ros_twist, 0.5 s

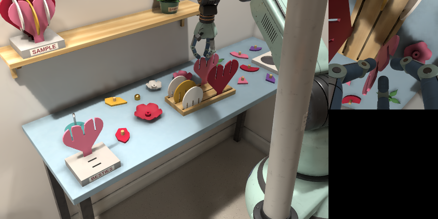R 575 -257 930, -1 0 -100, 100 -8 -1, 26, tips 0 -21 146, 18 10 147, -18 11 147. Base. Camera -262 655 1545, 62 -52 -59, -64 -77 1

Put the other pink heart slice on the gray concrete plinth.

twist: {linear: {x: 0.001, y: 0.001, z: -0.036}, angular: {x: 0.00, y: 0.00, z: 0.00}}
gripper: {position: 0.009}
thumb: {thumb_x: 0.000, thumb_y: 0.011, thumb_z: 0.001}
index: {index_x: -0.012, index_y: -0.006, index_z: 0.000}
middle: {middle_x: 0.013, middle_y: -0.006, middle_z: 0.000}
cmd_vel: {linear: {x: 0.000, y: 0.000}, angular: {z: 0.000}}
